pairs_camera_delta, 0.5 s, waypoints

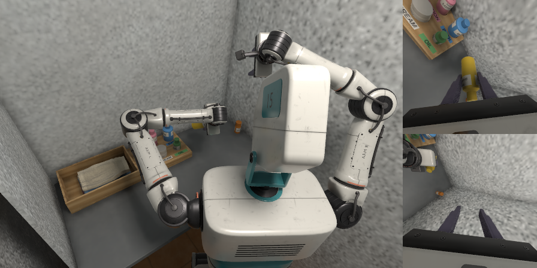R 191 -261 866, -3 -11 99, 3 -99 -11, 57. L 18 -53 1104, -18 7 98, -10 -99 5, 44. Base. Camera 1666, 4 -75 -66

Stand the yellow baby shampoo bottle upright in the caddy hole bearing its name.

R: position x=+0 y=+0 z=+0 | L: position x=-45 y=+1 z=-25 rotation rx=+6.5 ry=-4.7 rz=-31.7 grip=-3 | base forward=+0 left=+0 turn_left=+0.0
